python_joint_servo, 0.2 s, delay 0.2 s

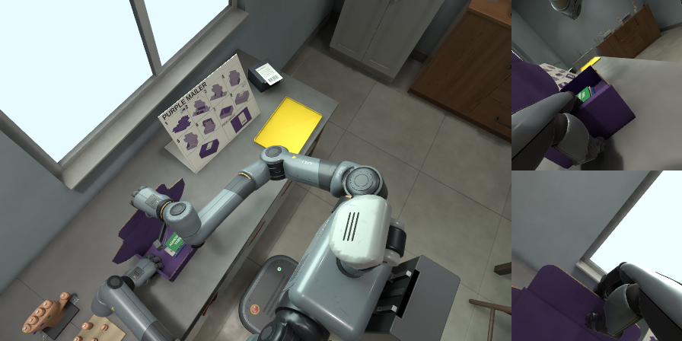R joints 62 13 -64 93 6 -90 79, 608 124 272, 35 -1 -94, 94 -1 35, 17, tips 17 30 124, 25 64 125, 6 63 125, -14 64 121. L joints 20 38 -14 77 92 -85 -85, 524 246 17, -1 -24 -97, 2 97 -24, 3, tips 17 -40 121, 25 -60 124, 6 -60 125, -14 -61 121. Torso joints 685. Camera 189 248 1232, 19 -40 -90, -83 -55 6
right.servo_j([1.085, 0.235, -1.121, 1.617, 0.100, -1.567, 1.385])
right.gripper.move(0.017)
right.move_thumb(0.017, 0.030, 0.124)
right.move_index(0.025, 0.064, 0.125)
right.move_middle(0.006, 0.063, 0.125)
right.move_ring(-0.014, 0.064, 0.121)
left.servo_j([0.355, 0.671, -0.245, 1.349, 1.611, -1.478, -1.475])
left.gripper.move(0.003)
left.move_thumb(0.017, -0.040, 0.121)
left.move_index(0.025, -0.060, 0.124)
left.move_middle(0.006, -0.060, 0.125)
left.move_ring(-0.014, -0.061, 0.121)
torso.move(0.685)

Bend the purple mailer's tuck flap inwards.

right.servo_j([1.088, 0.232, -1.120, 1.607, 0.103, -1.562, 1.383])
right.gripper.move(0.003)
right.move_thumb(0.017, 0.038, 0.124)
right.move_index(0.025, 0.057, 0.125)
right.move_middle(0.006, 0.055, 0.125)
right.move_ring(-0.014, 0.055, 0.121)
left.servo_j([0.360, 0.660, -0.253, 1.315, 1.608, -1.476, -1.494])
left.gripper.move(0.000)
left.move_thumb(0.020, -0.057, 0.115)
left.move_index(0.024, -0.047, 0.121)
left.move_middle(0.006, -0.052, 0.121)
left.move_ring(-0.014, -0.057, 0.120)
